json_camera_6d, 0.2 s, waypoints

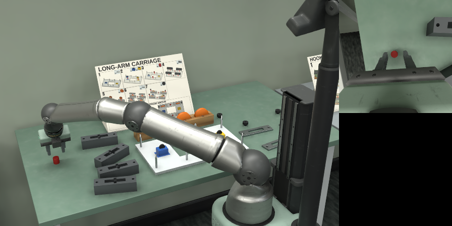R -444 146 1744, -13 64 75, 93 -19 33, 44. Base. Camera 959, -3 -89 -45
{"arm": {"position": [-0.444, 0.146, 1.744], "rotation": [-0.354, -0.741, 0.571, 0.926, -0.190, 0.327], "gripper": 0.044}, "base": [0.000, 0.000, 0.000]}

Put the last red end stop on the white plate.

{"arm": {"position": [-0.450, 0.148, 1.746], "rotation": [-0.366, -0.742, 0.562, 0.920, -0.199, 0.337], "gripper": 0.044}, "base": [0.000, 0.000, 0.000]}
